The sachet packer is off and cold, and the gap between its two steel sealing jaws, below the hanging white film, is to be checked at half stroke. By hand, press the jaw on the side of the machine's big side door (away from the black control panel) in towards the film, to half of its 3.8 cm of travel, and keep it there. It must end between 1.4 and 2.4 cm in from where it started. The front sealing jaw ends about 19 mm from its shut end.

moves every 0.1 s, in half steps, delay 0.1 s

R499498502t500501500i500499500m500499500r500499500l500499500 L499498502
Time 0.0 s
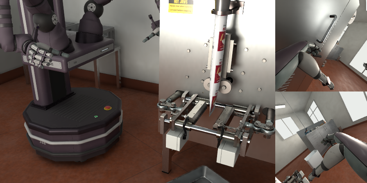C523 R423578517592524470477474406114t515476637i521609641m504609641r487610636l472611618e365488575 L520592636448525418424531557114t515524637i521391641m504391641r487390636l472389618e503507716

R514502502497498503500t500511502i500488500m500488500r500488500l501490503
R537508503492494506500t500512502l501488502
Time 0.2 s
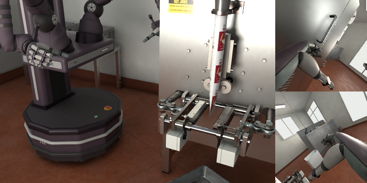C523 R423578517592524470477474406111t515479638i521605641m504606641r487606636l472607620e365488574 L520592636448525418424531557114t515524637i521391641m504391641r487390636l472389618e503507716

R571516506487490512500t500516501i500489500m500488500r500488500l500486501
R600524506482486519500t500514500i500488500m500488500r500488500l500489500
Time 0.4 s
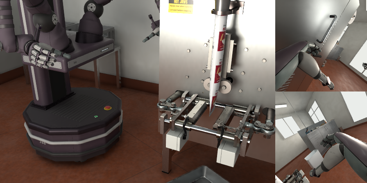C523 R428580518592526472480470407093t515489640i521597641m504597641r487597636l473597621e366490572 L520592636448525418424531557114t515524637i521391641m504391641r487390636l472389618e503507716

R618528509476484522500t500512500i500488500m500488500r500488500l500488500
R628530510475482523500t500505500i500488500m500488500r500488500l500490500
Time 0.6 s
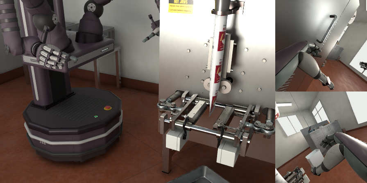C523 R438582518592530475487463408075t515499639i521588641m504588641r488589636l473589621e367493567 L520592636448525418424531557114t515524637i521391641m504391641r487390636l472389618e502507716

R628532510475482523500t500504500i500495500m500495500r500495500l500496500
R628534510475482523500t500504500i500495500m500495500r500495500l500497500
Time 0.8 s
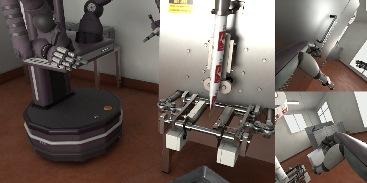C523 R449585519591535477494456411067t515501640i521582641m504583641r488583636l473584621e370497561 L520592636448525418424531557114t515524637i521391641m504391641r487390636l472389618e503507716

R628536510475482523500
R628536510474482525500m500499500e551548446
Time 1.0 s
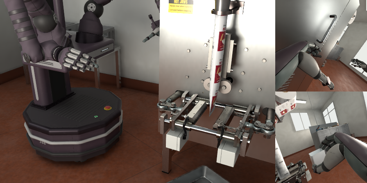C523 R460589520590539479502449414062t515503640i521580641m504581641r488581636l473583621e375501556 L520592636448525418424531557114t515524637i521391641m504391641r487390636l472389618e502507716

R628536510475482526500t500512500i500493499m500496499e557548451
R626538510476482525500t500503500i500497499m500498499
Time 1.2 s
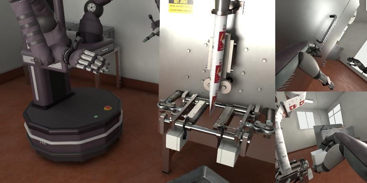C523 R471592521588544481511443419057t515507640i521578640m504580640r488580636l473583621e379505552 L520592636448525418424531557114t515524637i521391641m504391641r487390636l472389618e502507716

R626542510476482525500t500510499i500494499m500496499
R626544510475482523500t500494500i500504501m500501501
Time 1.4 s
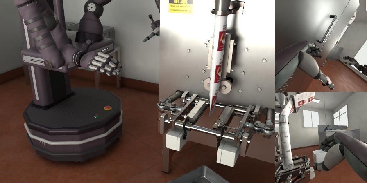C523 R482596522585549482520439423051t515511639i521575640m504578640r488580636l473583621e385509548 L520592636448525418424531557114t515524637i521391641m504391641r487390636l472389618e503507716

R626546510475482523500m500502501
R624548508475482523500
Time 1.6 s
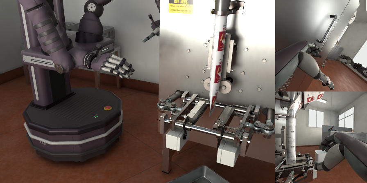C523 R493601522583554483528435430056t515507640i521578641m504579641r488580636l473583621e392513546 L520592636448525418424531557114t515524637i521391641m504391641r487390636l472389618e503507716

R621552506475482523500
R620556505476482525500e611536505
